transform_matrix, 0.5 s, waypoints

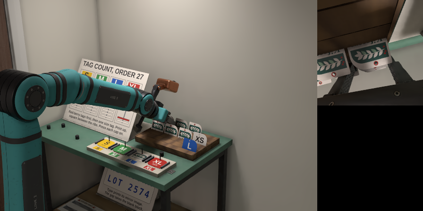R 763 209 53, 74 24 -63, -26 96 7, 67. Camera -355 -1072 786, 60 71 -37, 76 -65 -2
matrix: -0.622 -0.257 0.740 0.763 -0.108 0.964 0.244 0.209 -0.775 0.072 -0.627 0.053; gripper: 0.067

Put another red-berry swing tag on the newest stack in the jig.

matrix: -0.623 -0.177 0.762 0.762 -0.110 0.984 0.139 0.201 -0.775 0.003 -0.632 0.054; gripper: 0.065
